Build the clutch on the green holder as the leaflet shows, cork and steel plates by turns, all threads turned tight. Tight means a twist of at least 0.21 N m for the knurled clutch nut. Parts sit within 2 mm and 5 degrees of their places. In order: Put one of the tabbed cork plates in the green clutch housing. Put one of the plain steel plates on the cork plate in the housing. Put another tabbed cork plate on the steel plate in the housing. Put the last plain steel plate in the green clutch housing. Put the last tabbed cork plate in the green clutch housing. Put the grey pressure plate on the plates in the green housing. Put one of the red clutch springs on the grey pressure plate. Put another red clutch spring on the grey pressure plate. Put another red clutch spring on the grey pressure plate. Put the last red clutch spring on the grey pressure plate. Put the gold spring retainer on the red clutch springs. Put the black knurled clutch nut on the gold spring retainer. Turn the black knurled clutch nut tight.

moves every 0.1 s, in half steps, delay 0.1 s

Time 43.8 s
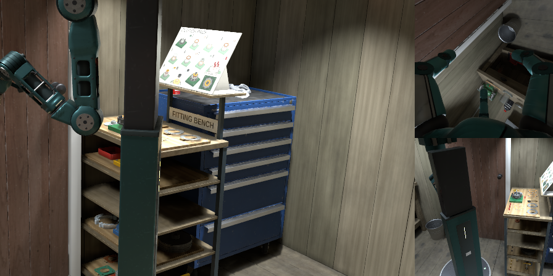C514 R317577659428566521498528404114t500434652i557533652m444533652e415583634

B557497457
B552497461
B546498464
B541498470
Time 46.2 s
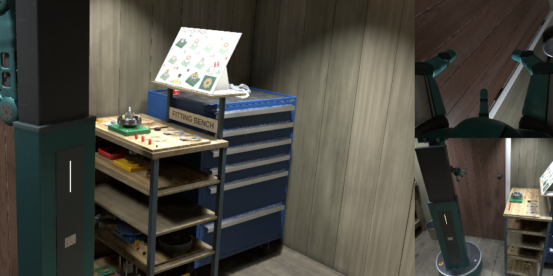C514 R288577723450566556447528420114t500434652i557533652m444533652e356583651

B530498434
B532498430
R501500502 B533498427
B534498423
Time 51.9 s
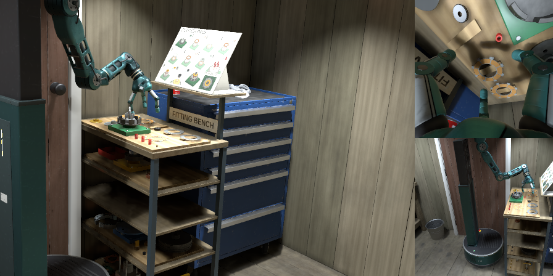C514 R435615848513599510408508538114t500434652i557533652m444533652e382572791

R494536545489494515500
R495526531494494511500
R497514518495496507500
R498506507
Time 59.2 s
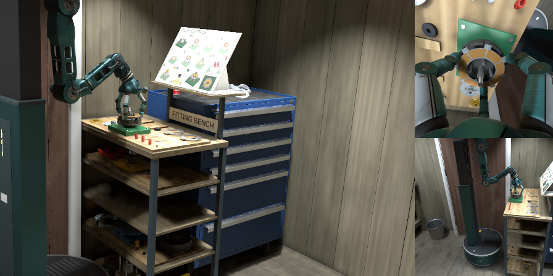C514 R422613810500600500410500457090t500445653i546527652m455526652e367583757

hold
Rt500515499i479488497m520489497
Rt500505500i493496500m507496500
Rt500499500i501500500m499500500
Rt500499500
Rt500498500i501501500m499501500
R500498500t500498500i501501500m499501500
Rt500495500i505503500m494503500
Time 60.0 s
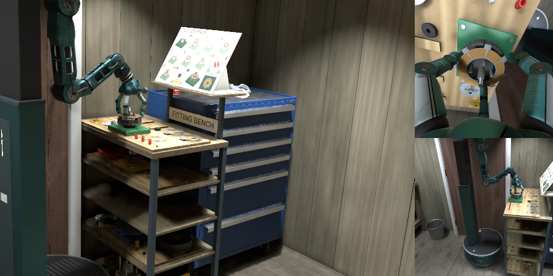C514 R422613810500600500410500457095t500442653i548528652m453527652e367583756

Ri505503500m493504500
Rt500498500m495503500
hold
hold
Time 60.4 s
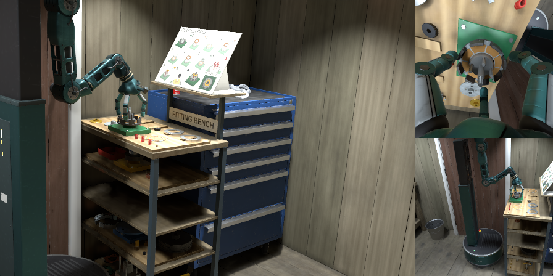C514 R422613810500600500410500457106t500438653i553531652m447531652e367583756

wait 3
R514488501500502500500
R534476505500506500500
R563480509500510500500
R590496512500512500500
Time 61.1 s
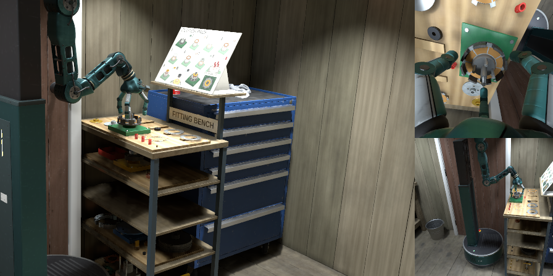C514 R425611810500600500409500459106t500438653i553531652m447531652e369582759

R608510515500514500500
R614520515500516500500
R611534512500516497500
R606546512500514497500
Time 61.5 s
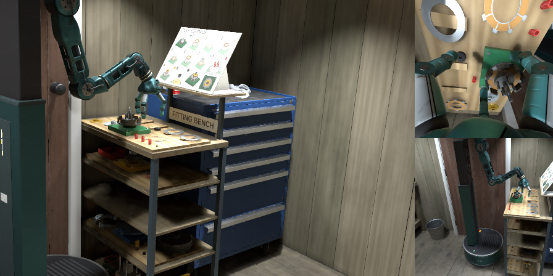C514 R445612813499600500405499468106t500438653i553531652m447531652e382579768

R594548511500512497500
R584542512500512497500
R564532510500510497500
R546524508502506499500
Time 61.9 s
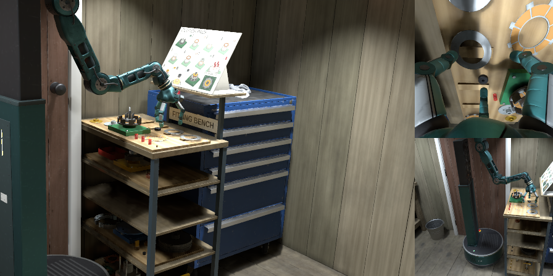C514 R465621815499600500403499477106t500438653i553531652m447531652e395574774

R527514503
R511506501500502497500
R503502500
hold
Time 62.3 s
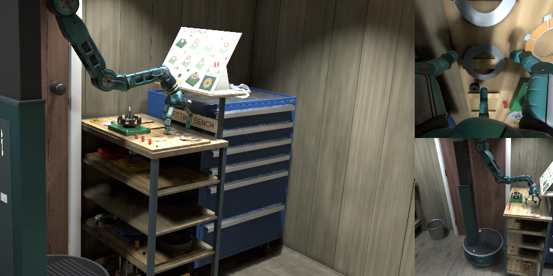C514 R472624816500600500402500480106t500438653i553531652m447531652e400571776

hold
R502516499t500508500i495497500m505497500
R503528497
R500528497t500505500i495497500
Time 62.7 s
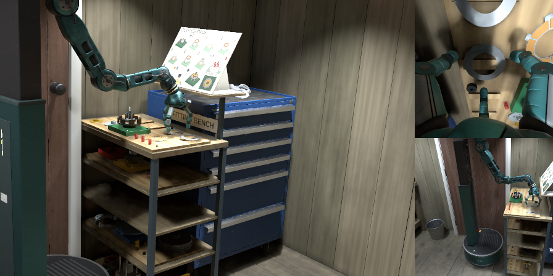C514 R472625816500600500402500481104t500440653i552530652m448530652e400571776

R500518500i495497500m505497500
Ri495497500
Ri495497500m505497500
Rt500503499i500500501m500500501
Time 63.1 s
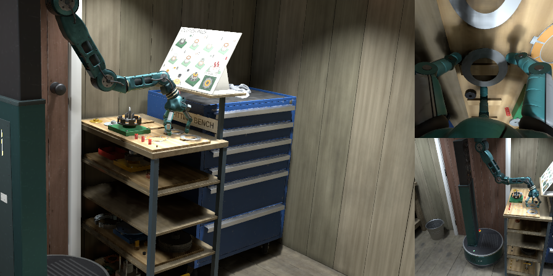C514 R473629816500600500402500481092t500445653i547527652m453527652e400571776

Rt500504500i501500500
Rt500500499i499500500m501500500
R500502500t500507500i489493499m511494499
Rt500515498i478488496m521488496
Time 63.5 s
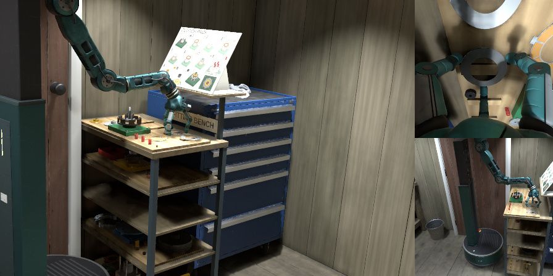C514 R473629816500600500402500481090t500447652i546527652m453527653e400571776

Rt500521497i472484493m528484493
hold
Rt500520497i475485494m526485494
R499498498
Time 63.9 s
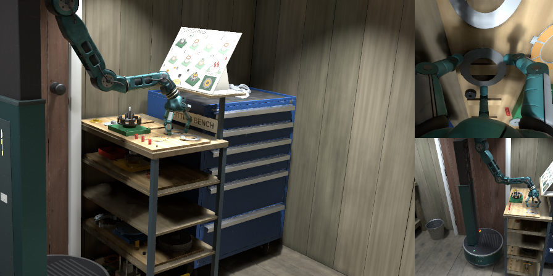C514 R472630816500600500402500481084t500449652i543525652m456525652e400571776

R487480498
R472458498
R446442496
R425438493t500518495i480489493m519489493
